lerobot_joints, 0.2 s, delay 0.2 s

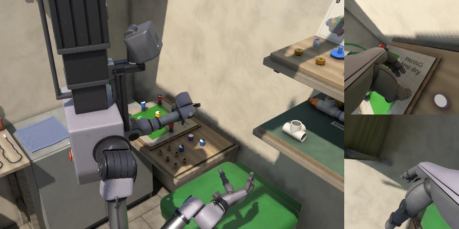R joints -12 26 134 56 -27 82, 479 -197 372, 36 91 21, 93 -32 -19, 96, tips 15 -12 123, 26 105 124, 5 106 125, -16 106 122, -40 102 103. L joints 23 19 75 -18 -89 74, 521 526 125, 0 0 -100, -14 -99 0, 39, tips 15 -20 125, 23 -74 126, 5 -74 125, -11 -40 66, -27 -38 59. Torso joints 589. Base. Camera -83 -1152 1385, 26 78 -57, 95 -31 0
{"right_j1.pos": -12.0, "right_j2.pos": 25.7, "right_j3.pos": 134.2, "right_j4.pos": 56.0, "right_j5.pos": -27.2, "right_j6.pos": 82.3, "right_grip.pos": 100, "right_thumb_x.pos": 15.0, "right_thumb_y.pos": -12.0, "right_thumb_z.pos": 123.1, "right_index_x.pos": 25.9, "right_index_y.pos": 105.4, "right_index_z.pos": 124.4, "right_middle_x.pos": 5.0, "right_middle_y.pos": 106.3, "right_middle_z.pos": 125.3, "right_ring_x.pos": -16.1, "right_ring_y.pos": 106.2, "right_ring_z.pos": 121.7, "right_little_x.pos": -39.7, "right_little_y.pos": 102.0, "right_little_z.pos": 103.2, "left_j1.pos": 22.9, "left_j2.pos": 19.4, "left_j3.pos": 75.1, "left_j4.pos": -18.1, "left_j5.pos": -89.5, "left_j6.pos": 74.4, "left_grip.pos": 40, "left_thumb_x.pos": 15.1, "left_thumb_y.pos": -20.1, "left_thumb_z.pos": 124.8, "left_index_x.pos": 22.9, "left_index_y.pos": -73.5, "left_index_z.pos": 125.6, "left_middle_x.pos": 5.0, "left_middle_y.pos": -73.6, "left_middle_z.pos": 125.4, "left_ring_x.pos": -11.3, "left_ring_y.pos": -40.3, "left_ring_z.pos": 65.7, "left_little_x.pos": -27.1, "left_little_y.pos": -37.7, "left_little_z.pos": 59.1, "t1.pos": 588.8, "forward.pos": 0.0, "left.pos": 0.0, "turn_left.pos": 0.0}

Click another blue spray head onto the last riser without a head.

{"right_j1.pos": -12.0, "right_j2.pos": 25.8, "right_j3.pos": 134.2, "right_j4.pos": 56.1, "right_j5.pos": -27.2, "right_j6.pos": 82.3, "right_grip.pos": 100, "right_thumb_x.pos": 15.0, "right_thumb_y.pos": -12.0, "right_thumb_z.pos": 123.1, "right_index_x.pos": 25.9, "right_index_y.pos": 105.4, "right_index_z.pos": 124.4, "right_middle_x.pos": 5.0, "right_middle_y.pos": 106.3, "right_middle_z.pos": 125.3, "right_ring_x.pos": -16.1, "right_ring_y.pos": 106.2, "right_ring_z.pos": 121.8, "right_little_x.pos": -39.7, "right_little_y.pos": 102.0, "right_little_z.pos": 103.2, "left_j1.pos": 27.9, "left_j2.pos": 8.8, "left_j3.pos": 69.2, "left_j4.pos": -26.9, "left_j5.pos": -83.8, "left_j6.pos": 69.6, "left_grip.pos": 41, "left_thumb_x.pos": 15.2, "left_thumb_y.pos": -19.8, "left_thumb_z.pos": 124.8, "left_index_x.pos": 22.7, "left_index_y.pos": -74.3, "left_index_z.pos": 125.5, "left_middle_x.pos": 5.0, "left_middle_y.pos": -73.7, "left_middle_z.pos": 125.4, "left_ring_x.pos": -11.5, "left_ring_y.pos": -40.3, "left_ring_z.pos": 65.8, "left_little_x.pos": -27.1, "left_little_y.pos": -37.7, "left_little_z.pos": 59.1, "t1.pos": 588.8, "forward.pos": 0.1, "left.pos": 0.1, "turn_left.pos": 0.0}
